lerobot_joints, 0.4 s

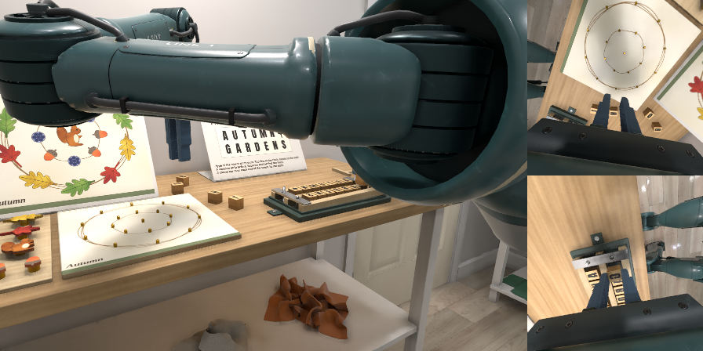R joints 104 29 -97 114 -78 86 -7, 372 -67 69, -1 0 -100, -100 -2 1, 23. L joints 94 58 -77 97 -85 105 -31, 464 302 119, -1 -2 -100, 95 30 -1, 18. Torso joints 276. Base. Camera -133 480 234, 83 -49 -25, -51 -86 2
{"right_j1.pos": 104.3, "right_j2.pos": 29.0, "right_j3.pos": -96.7, "right_j4.pos": 114.1, "right_j5.pos": -78.0, "right_j6.pos": 85.5, "right_j7.pos": -7.3, "right_grip.pos": 21, "left_j1.pos": 93.7, "left_j2.pos": 57.5, "left_j3.pos": -77.5, "left_j4.pos": 97.4, "left_j5.pos": -84.7, "left_j6.pos": 104.6, "left_j7.pos": -31.4, "left_grip.pos": 16, "t1.pos": 275.7, "forward.pos": 0.0, "left.pos": 0.0, "turn_left.pos": 0.0}

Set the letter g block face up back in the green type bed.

{"right_j1.pos": 100.5, "right_j2.pos": 30.8, "right_j3.pos": -97.2, "right_j4.pos": 113.2, "right_j5.pos": -78.5, "right_j6.pos": 82.4, "right_j7.pos": -9.5, "right_grip.pos": 0, "left_j1.pos": 93.7, "left_j2.pos": 57.5, "left_j3.pos": -77.5, "left_j4.pos": 97.4, "left_j5.pos": -84.7, "left_j6.pos": 104.6, "left_j7.pos": -31.4, "left_grip.pos": 16, "t1.pos": 275.7, "forward.pos": 0.1, "left.pos": 0.1, "turn_left.pos": 0.0}
